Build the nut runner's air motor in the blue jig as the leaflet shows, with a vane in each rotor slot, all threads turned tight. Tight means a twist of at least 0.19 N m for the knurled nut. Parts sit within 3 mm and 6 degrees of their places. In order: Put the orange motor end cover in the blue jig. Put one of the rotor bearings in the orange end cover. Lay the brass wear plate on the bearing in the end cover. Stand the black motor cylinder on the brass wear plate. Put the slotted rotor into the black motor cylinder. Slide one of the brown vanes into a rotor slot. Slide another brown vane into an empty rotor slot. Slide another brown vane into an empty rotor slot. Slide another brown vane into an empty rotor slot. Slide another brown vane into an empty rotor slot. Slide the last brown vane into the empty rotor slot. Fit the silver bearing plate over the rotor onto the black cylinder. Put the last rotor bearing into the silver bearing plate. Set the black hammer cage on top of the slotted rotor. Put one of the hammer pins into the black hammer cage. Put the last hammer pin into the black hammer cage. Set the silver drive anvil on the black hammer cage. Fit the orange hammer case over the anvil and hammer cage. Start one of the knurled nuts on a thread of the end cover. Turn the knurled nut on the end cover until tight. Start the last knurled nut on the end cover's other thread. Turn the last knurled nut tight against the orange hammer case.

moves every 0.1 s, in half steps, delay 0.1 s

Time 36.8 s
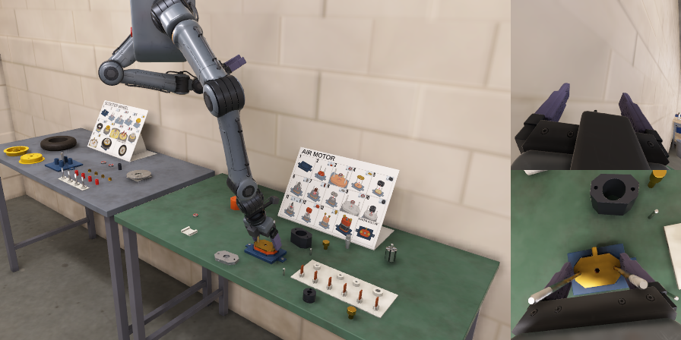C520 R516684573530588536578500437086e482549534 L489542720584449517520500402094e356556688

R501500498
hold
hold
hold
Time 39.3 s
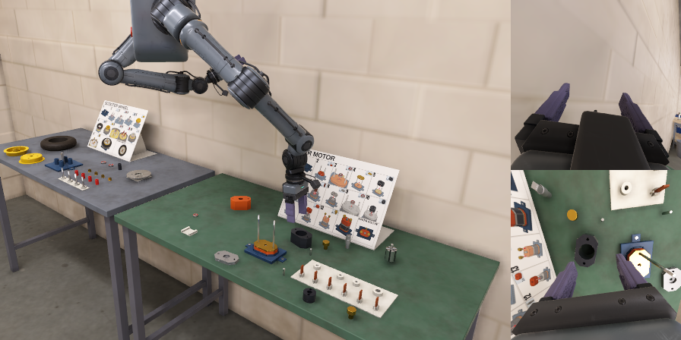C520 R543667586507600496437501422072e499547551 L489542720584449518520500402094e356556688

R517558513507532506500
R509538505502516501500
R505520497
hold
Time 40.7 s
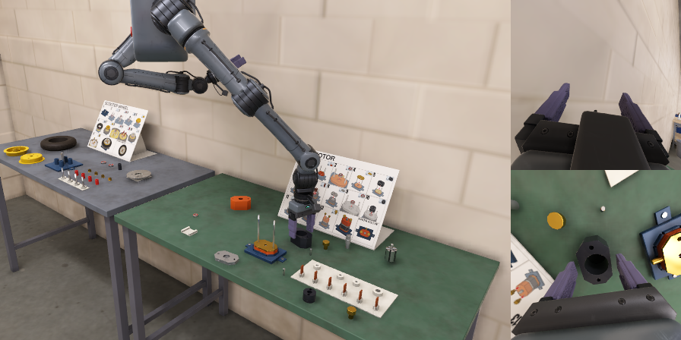C520 R547684590500600501418500443072e499558578 L489542720584449517520500402094e356556688

R502506501500500500460
hold
hold
R501500498500500500460
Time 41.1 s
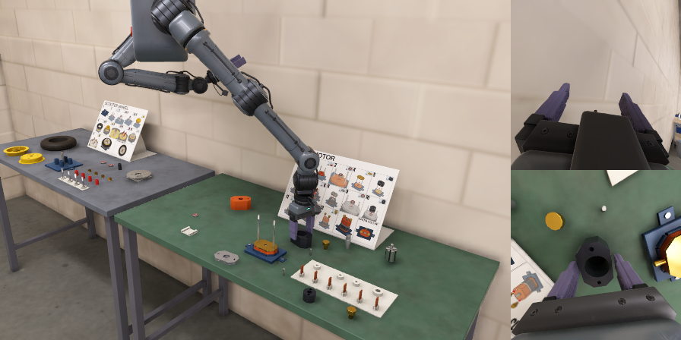C520 R547685590500600501418500443058e499559585 L489542720584449517520500402094e356556688

R501500498500500500490
R501500498500500500490
R501500498500500500490
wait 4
R498482499
R496458499
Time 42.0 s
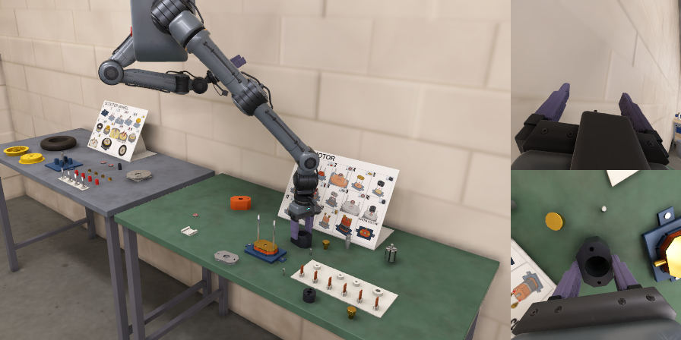C520 R547685590500600501418500443055e499559585 L489542720584449517520500402094e356556688

R498428491500498500500e493470376
R498406493501496498500
R485396487501494498500
R466394480502492501500
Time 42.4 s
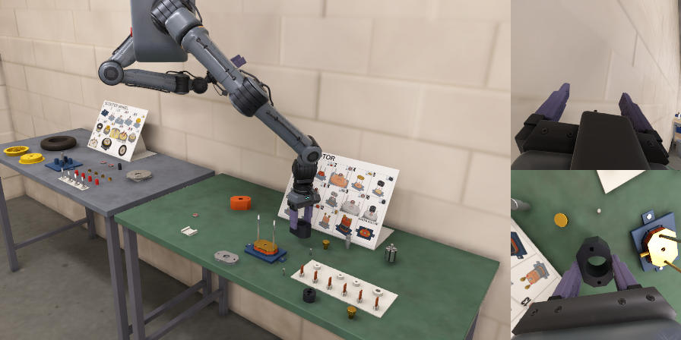C520 R546672589500600500419500442055e498553559 L489542720584449517520500402094e356556688

R448400471502488501500
R434412463500482500500
R419430455499480502500
R411450453501478502500
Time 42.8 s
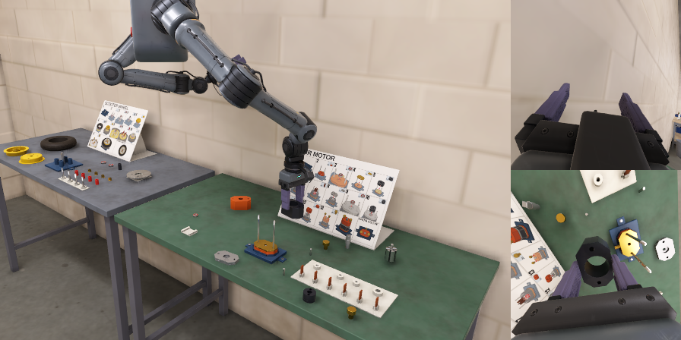C520 R537653584501600500423501436055e492542537 L489542720584449517520500402094e356556688

R417474456502478501500
R428498461500482500500
R453514476499488502500
R477518487
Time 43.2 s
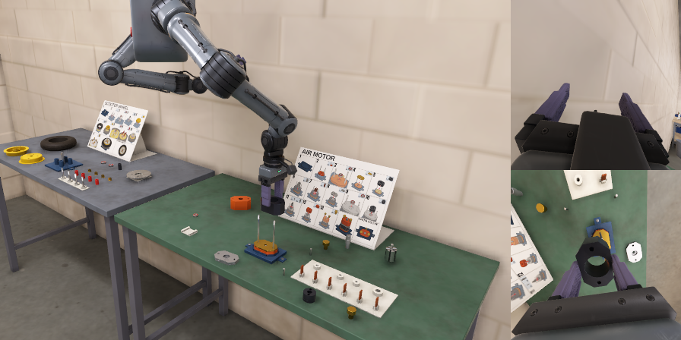C520 R517645573501600500436501424055e481533523 L489542720584449517520500402094e356556688

R495510496500498500500
R499502498
hold
hold
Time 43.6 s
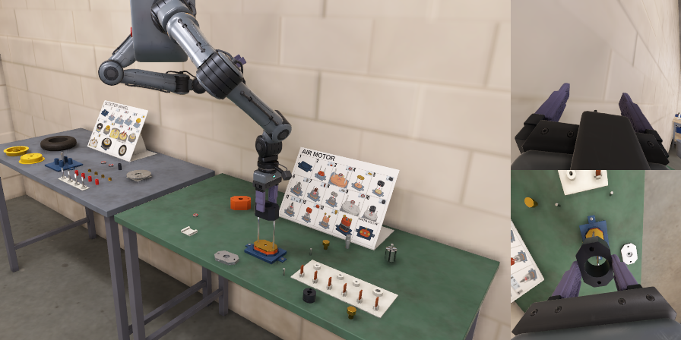C520 R514649571500600500438500422055e480534522 L489542720584449517520500402094e356556688

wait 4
R502498499
R502502499501500498500
R502504501
R500504500
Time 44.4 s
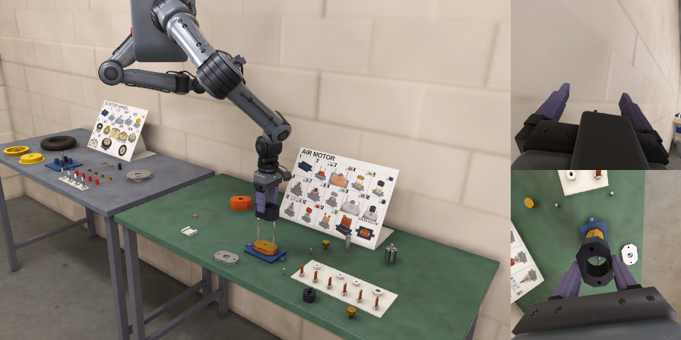C520 R515650571500600501438501422055e480534522 L489542720584449517520500402094e356556688

R502504501
R502504499
R502504499
R502502501
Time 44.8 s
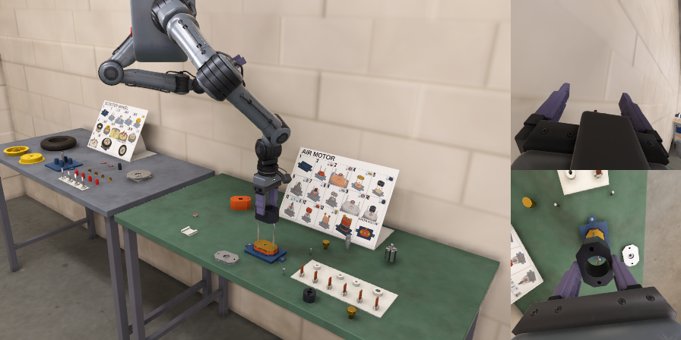C520 R514652571500600501438501422055e480535523 L489542720584449517520500402094e356556688

hold
hold
R501514498
R501534498
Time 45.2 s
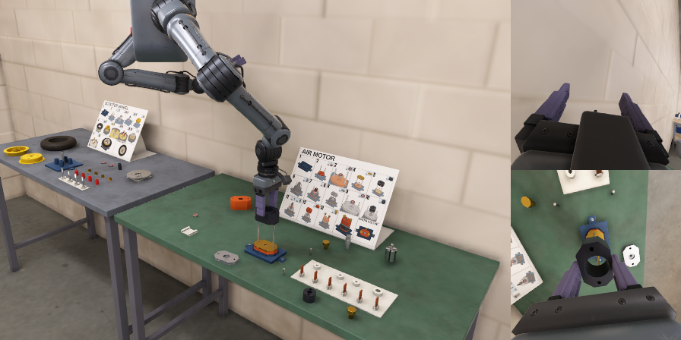C520 R515653571500600501438501422055e480536523 L489542720584449517520500402094e356556688

R500546500
R500548500
R501548498
R502548499
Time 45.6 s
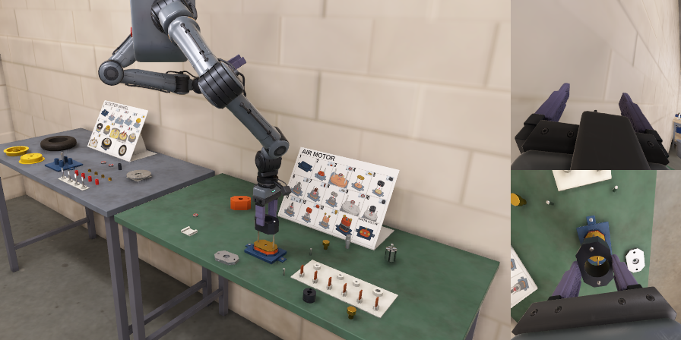C520 R514663571500600501438501422055e481541527 L489542720584449517520500402094e356556688

R502546499
R502542501
R500530500
R501516498
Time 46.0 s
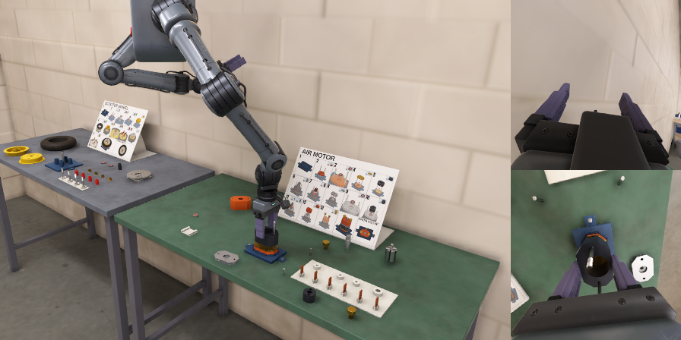C520 R515675571500600501438501422055e481548533 L489542720584449517520500402094e356556688

hold
R502496499
hold
hold
R502500501500500500510
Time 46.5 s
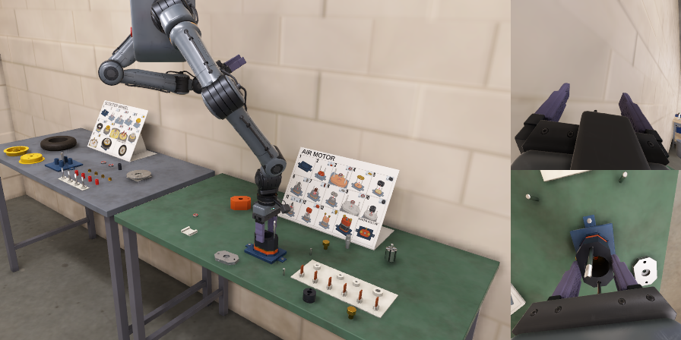C520 R515677571500600500438500422055e481550535 L489542720584449517520500402094e356556688

R502500501500500500509
hold
hold
hold
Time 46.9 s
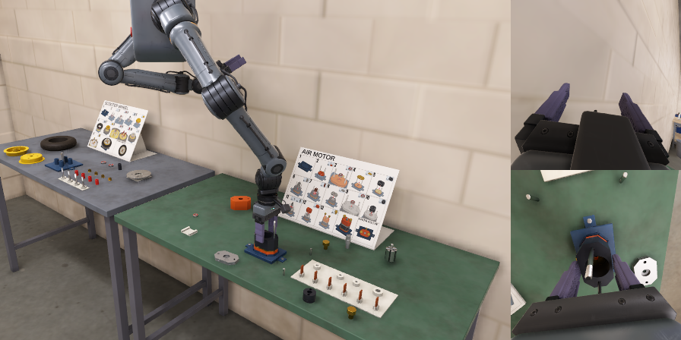C520 R515677571500600500438500422059e481550535 L489542720584449517520500402094e356556688

hold
R498500499
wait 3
R498476499e504482487
R501448498500498500460
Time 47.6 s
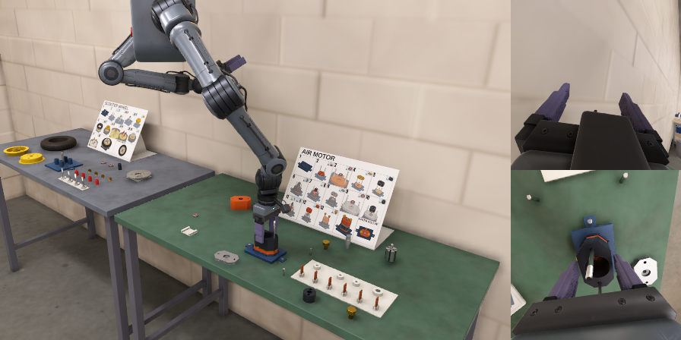C520 R515677571500600500438500422064e481550535 L489542720584449517520500402094e356556688

R510420488500492500500
R516402481500484500500
R526390472500474500500
R531388465500464500500
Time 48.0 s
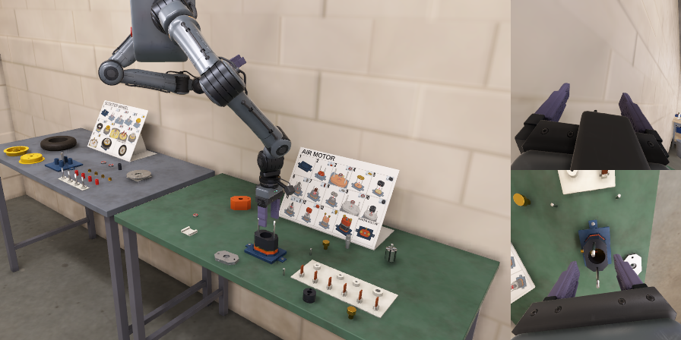C520 R517658568501600500445501416063e481539526 L489542720584449517520500402094e356556688

R536388460500458500500
R539390455499456502500
R542390452499454502500
R544392452499450502500
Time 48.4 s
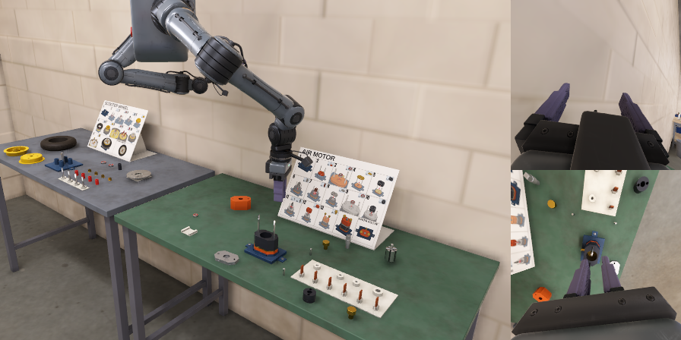C520 R526633559501600500474501403024e480524518 L489542720584449517520500402094e356556688

R545394450499448502500
R547398449500448500500
R542410452500454500500
R536424458500460500500
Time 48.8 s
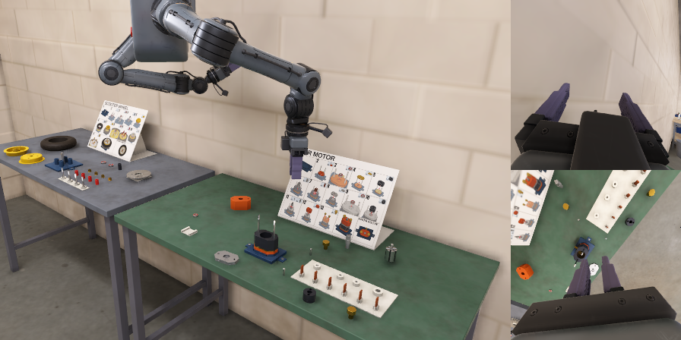C520 R536610548501600500513500401024e478513514 L489542720584449517520500402094e356556688

R526446472500470500500
R516468481499482502500
R508486492499492502500
hold
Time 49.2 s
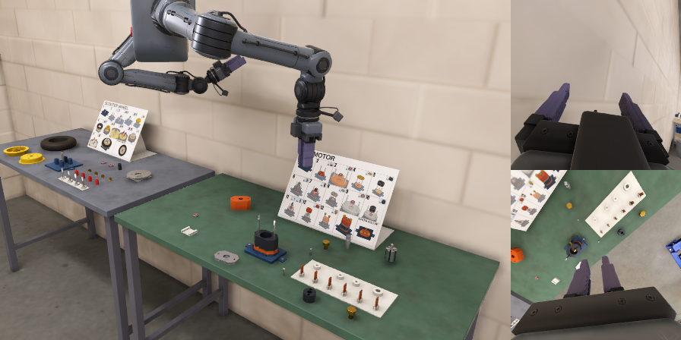C520 R541599543500600500532500405024e478509513 L489542720584449517520500402094e356556688

R499500502
hold
hold
hold
B501498504
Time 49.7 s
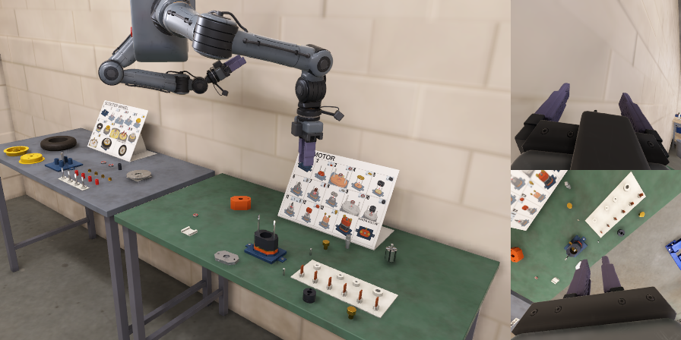C520 R541599543500600500532500405024e478509513 L489542720584449517520500402094e356556688

B504494516
B507488533
B511483548
B514479558
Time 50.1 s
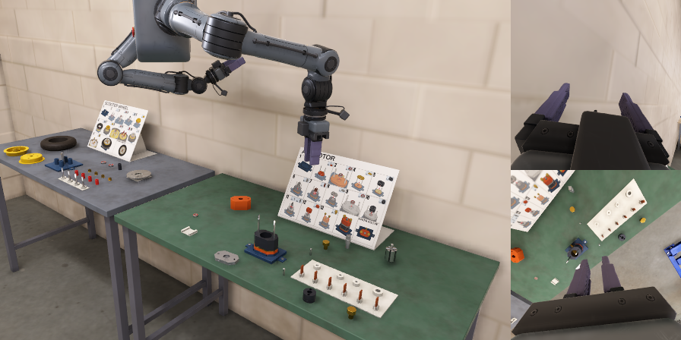C520 R548599547500600500537500407024e487509514 L487542722583449522525500403094e356556682

B515477564
B515477564
B514479558
B511483547
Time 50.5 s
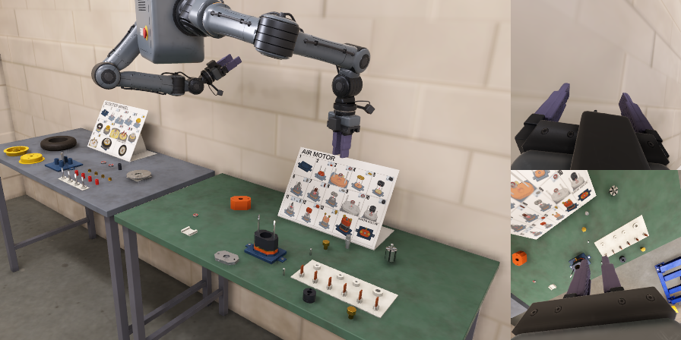C520 R573599566500600500554500416024e519509522 L480542725578449537543500410094e359556662

B507489533
B503495516
hold
hold
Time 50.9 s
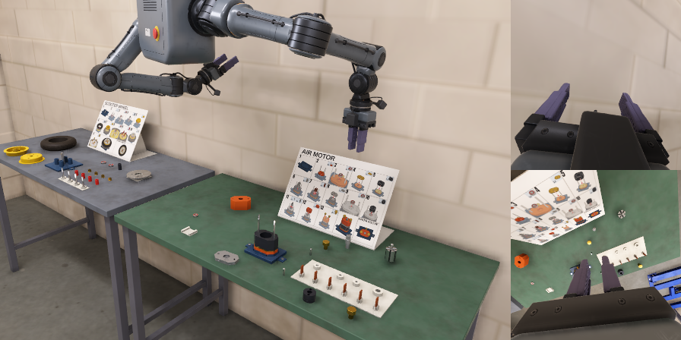C520 R586599578500600500563500422024e537509529 L476542727573449545552500415094e363556651

hold
hold
hold
R500504500 L500504500
R500512500e500512500 L500512500e500512500
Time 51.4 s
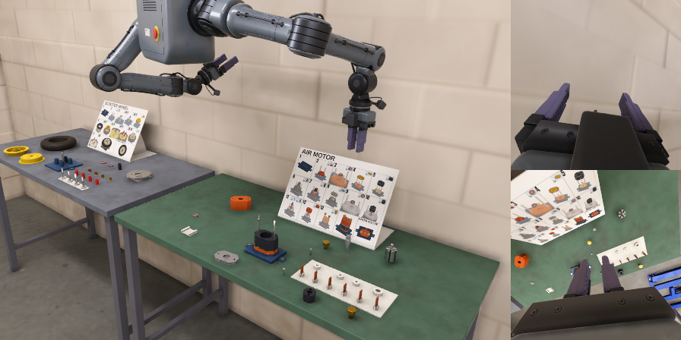C520 R585599578500600500562500422024e536509528 L476542727573449545552500415094e362556651

R500524500e500524500 L500522500e500526500
R500532500e500536500 L500532500e500536500
R500540500e500540500 L500542500e500540500
R500550500e501544502 L500550500e499542502
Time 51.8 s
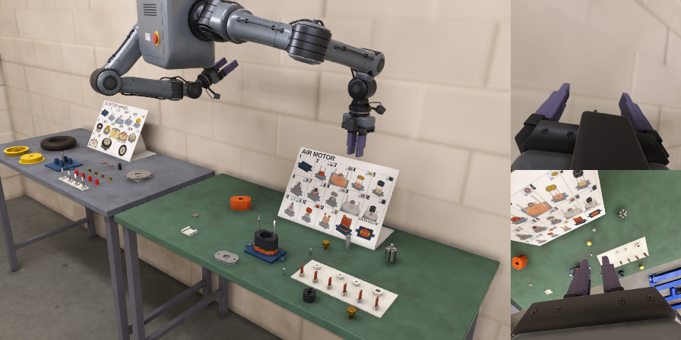C520 R585604578500600500562500422024e536514528 L476547727573449545552500415094e363561651

R500548500e501544502 L500548500e499542502
R499546502e500542500 L500544500e500540500
R500540500e500540500 L500540500e501540498
R500538500e500540500 L500538500e500540500
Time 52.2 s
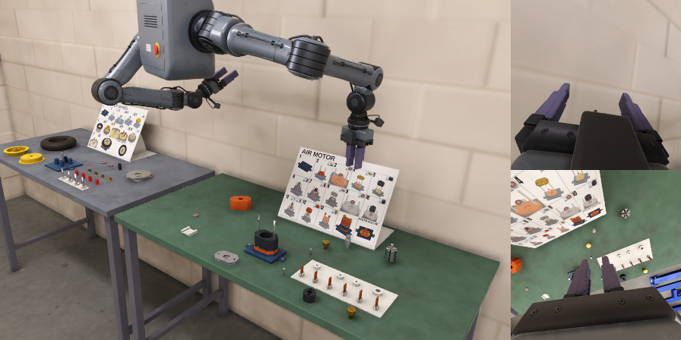C520 R585615578500600500562500422024e537524529 L476558727573449545552500415094e363570652

R500538500e500540500 L500540500e500540500
R500538500e500538500 L500538500e500540500
R500540500e500540500 L500540500e500540500
R500540500e500540500 L500542500e500540500
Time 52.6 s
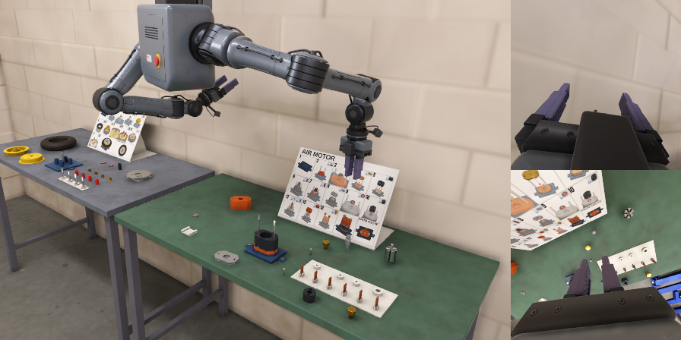C520 R585624578500600500562500422024e537533529 L476567727573449545552500415094e363579652

R500542500e500540500 L500542500e500540500
R500538500e500540500 L500536500e500540500
R500540500e500540500 L500538500e500540500
R500540500e500540500 L500540500e500540500
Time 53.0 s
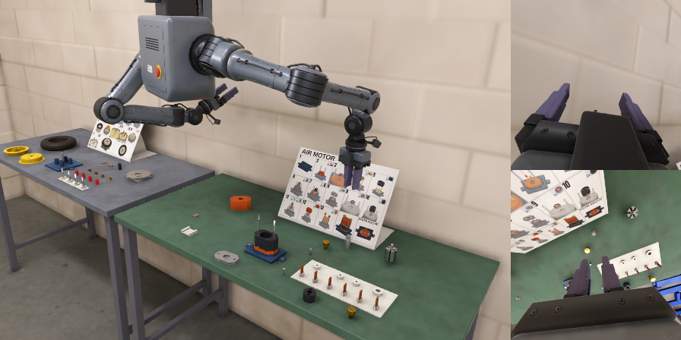C520 R585633578500600500562500422024e537542529 L476576727573449545552500415094e363588652

R500538500e500540500 L500540500e500540500
R500538500e500540500 L500540500e500540500
R500540500e500540500 L500540500e500540500
R500540500e500540500 L500538500e500540500
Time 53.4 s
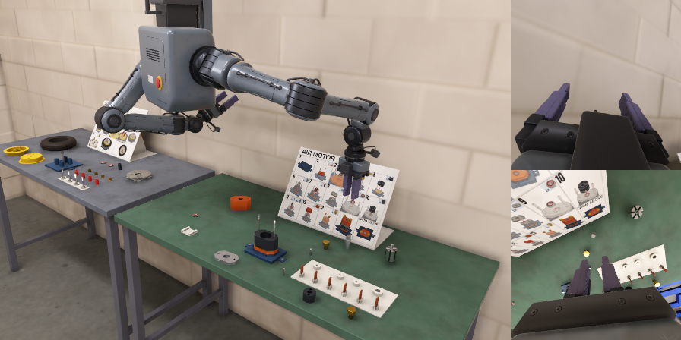C520 R585641578500600500562500422024e536551529 L476585727573449545552500415094e363597652

R500532500e500538500 L500532500e499538498
R500522500e501530498 L500522500e499532498
Re500518500 L500510500
hold
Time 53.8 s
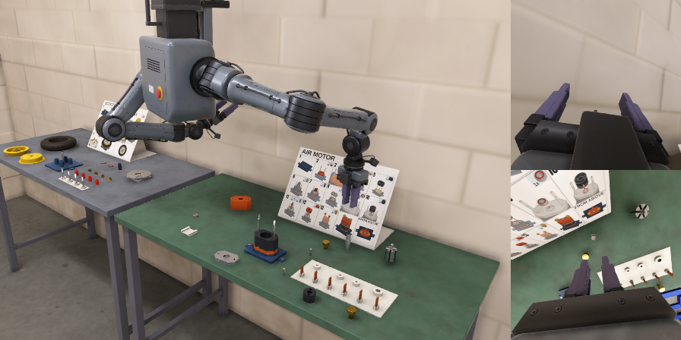C520 R585649578500600500562500422024e536559528 L476592727573449545552500415094e363605651

R500502500
hold
hold
R520510489500484500500
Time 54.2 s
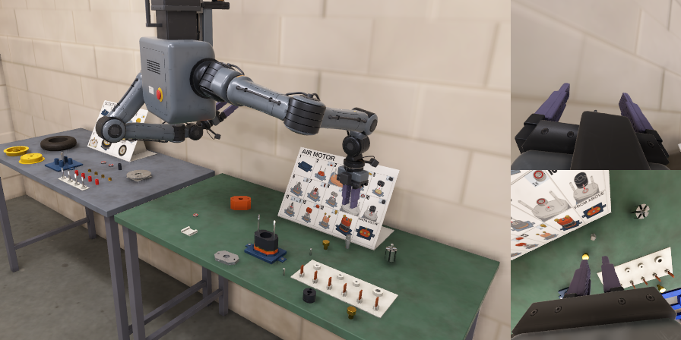C520 R585649578500600500562500422024e536559528 L476592727573449545552500415094e363605651

R541520478500464500500
R565530466500444500500
R585542457500430500500
R591552455500424500500e544520560
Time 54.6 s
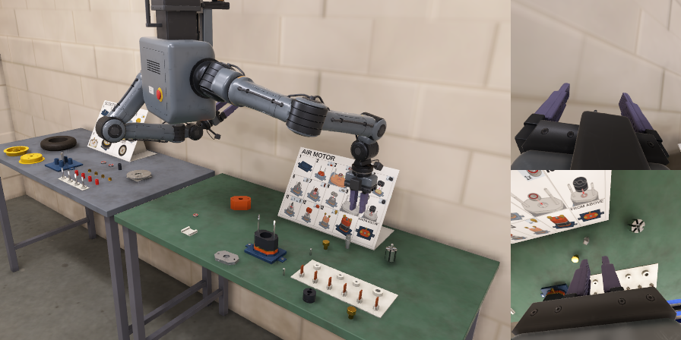C520 R594653574499600500580501440024e539562532 L476592727573449545552500415094e363605651

R589556454501422498500e552512573
R582556458501432498500e547512584
R568556465499444498500e546520596
R548546478499462498500e532520586
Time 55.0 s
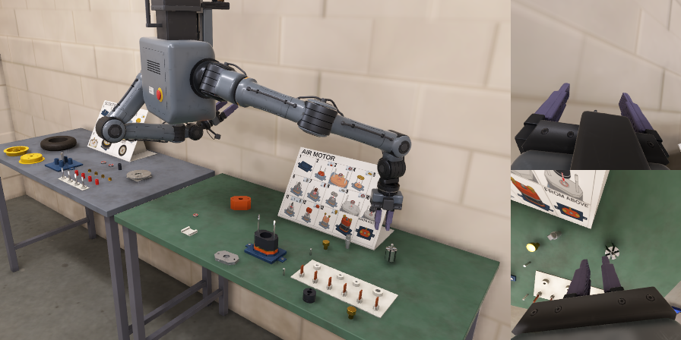C520 R613665564498600501600502492024e549566549 L476592727573449545552500415094e363606651

R526534489499480498500e517518559
R512520495499492498500
hold
R502502499
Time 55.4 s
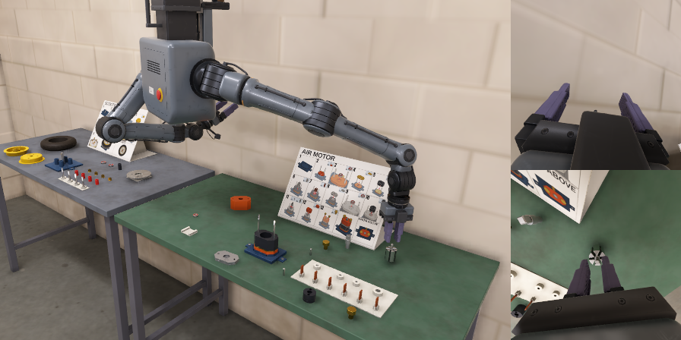C520 R620673562500600500599500511024e553570563 L476592727573449545552500415094e363605651

hold
R500500500
hold
hold
R501514498500508500500
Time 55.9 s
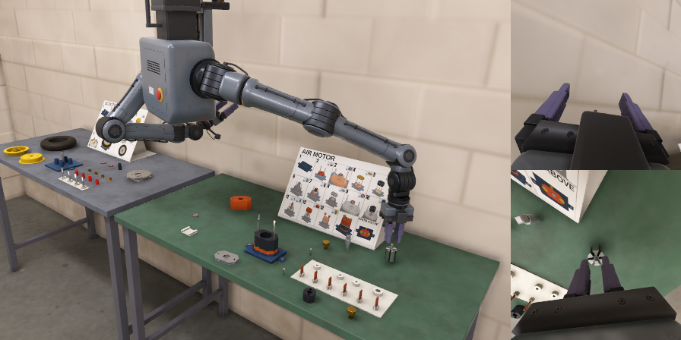C520 R620673561500600500599500511024e553570563 L476592727573449545552500415094e363606651

R499526496500518500500e501516519
R498530499500514500500e501516519
R501526498500504500476
R502516501
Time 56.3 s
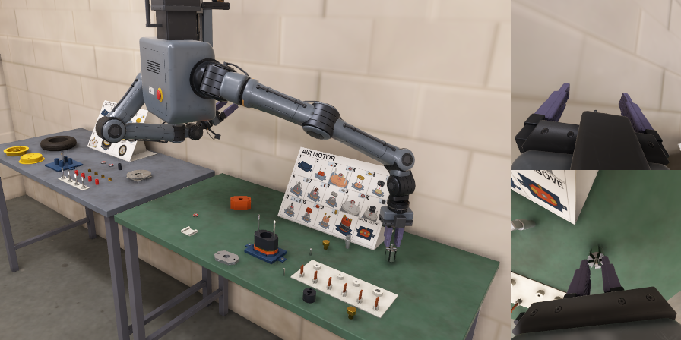C520 R620677561500600500600500502024e554573566 L476592727573449545552500415094e363606651

R500508500
hold
hold
hold
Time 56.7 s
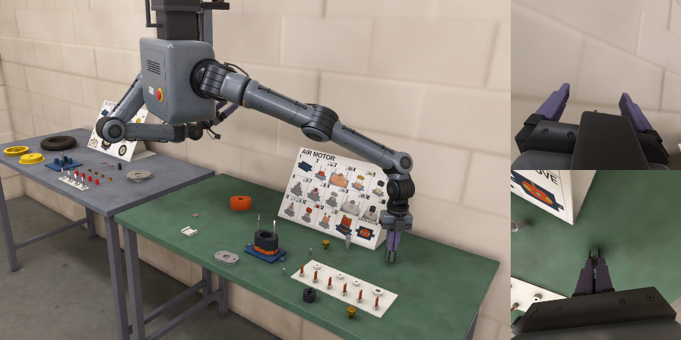C520 R620680561500600500600500503008e553575569 L476592727573449545552500415094e363606651

R493480504500502500500e498464456
R483458510500506500500e495436422
R470442517500510500500
R454436531502512501500
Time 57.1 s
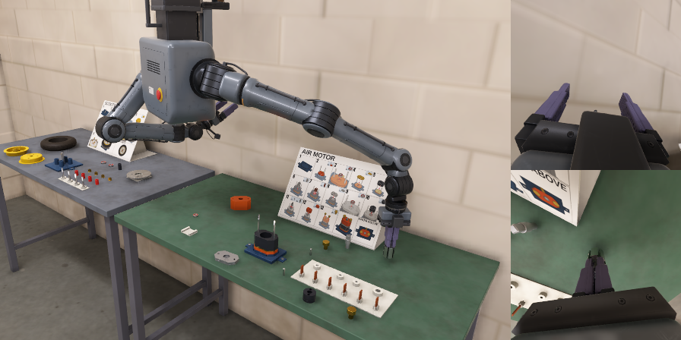C520 R619677562500600500600500501007e553568560 L476592727573449545552500415094e363605651

R441430540502514501500
R428422544502518501500
R419416552502520501500
R416416556499522502500
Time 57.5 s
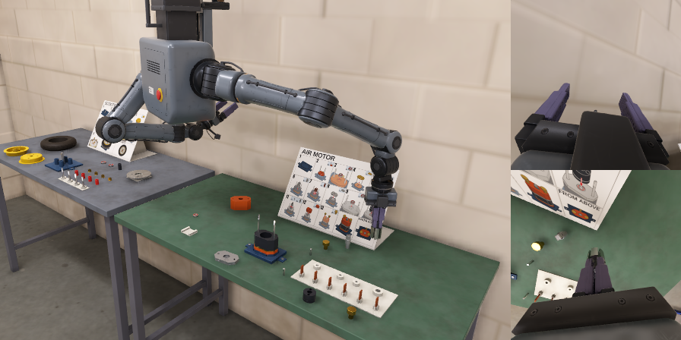C520 R605660569501600500599499489007e546557540 L476592727573449545552500415094e363606651

R419420552499522502500
R426428548501520502500
R440444537501516502500
R460464526499510502500
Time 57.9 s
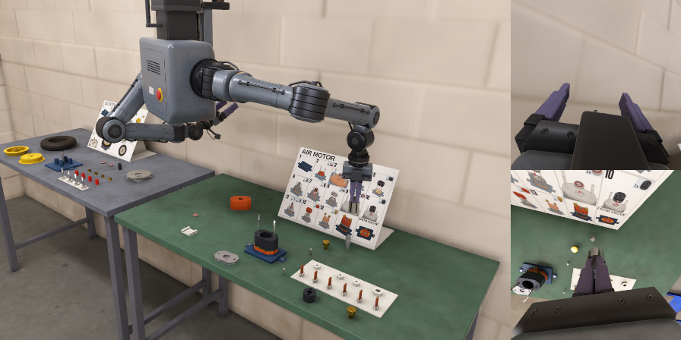C520 R587643580501600500596499473007e539551530 L476592727573449545552500415094e363606651

R477480514
R492490508502502501500
hold
hold
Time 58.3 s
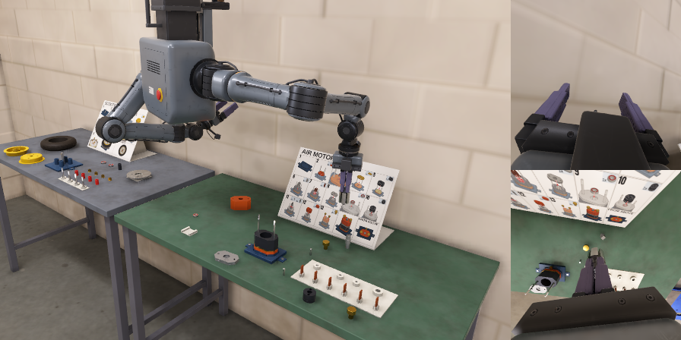C520 R581637583501600500595500468007e537550528 L476592727573449545552500415094e363606651

R500500500
B497499500
B488496500
B475491500
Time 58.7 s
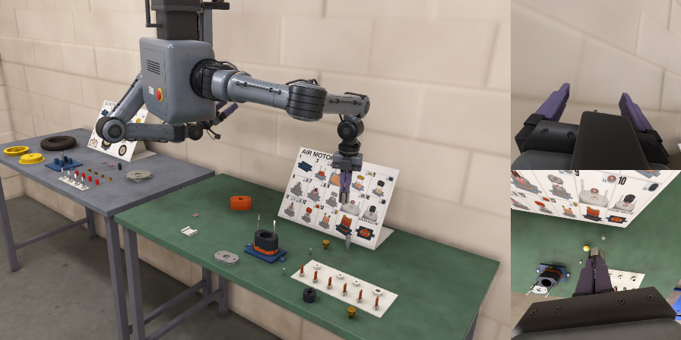C520 R581637583501600501595500468007e537550528 L476592727573449545552500415094e362606651

B462486500
B452482500
B447481500
B447481500
